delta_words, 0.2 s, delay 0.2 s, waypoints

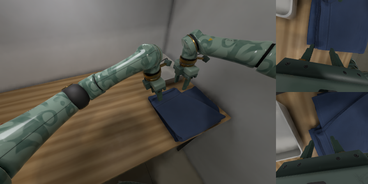R 226 364 393, 7 100 -3, 37 -5 -93, 55. L 91 367 322, 26 96 4, 37 -6 -93, 53. Base. Head 7 47. Camera 1259, 0 74 68, 100 0 0

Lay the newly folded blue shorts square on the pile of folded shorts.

R left 8 down 24 away 11 tipnear 2 tipright 1 close 3 L left 7 down 22 away 9 tipnear 5 B500500500
